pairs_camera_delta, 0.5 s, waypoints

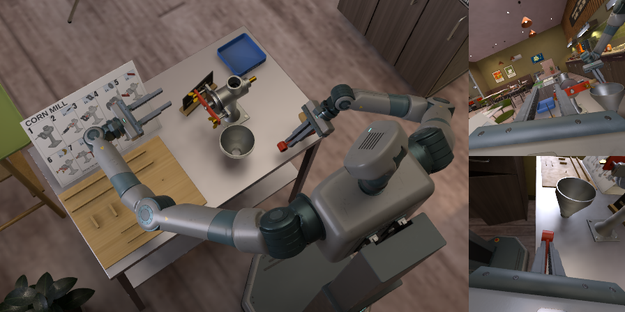R 201 -50 2064, -63 57 53, -44 -82 36, 8. L -235 -193 1910, 81 -55 20, 57 82 -8, 42. Camera 1920, 4 -41 -91

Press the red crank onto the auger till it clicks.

R: position x=+1 y=-4 z=-9 rotation rx=+0.3 ry=-0.2 rz=-0.5 grip=-8 | L: position x=+1 y=-1 z=+0 rotation rx=+0.2 ry=+0.2 rz=+0.1
